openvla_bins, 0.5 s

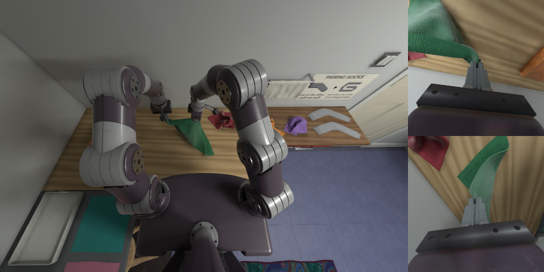R -43 -94 755, -11 37 92, -14 91 -38, 5. L -215 -107 767, -4 39 92, -99 8 -8, 4. Base. Head 0 60. Camera 1653, 0 -50 -87

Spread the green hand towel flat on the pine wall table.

159 129 127 128 128 128 0 158 128 128 128 128 128 0 129 158 129 128 128
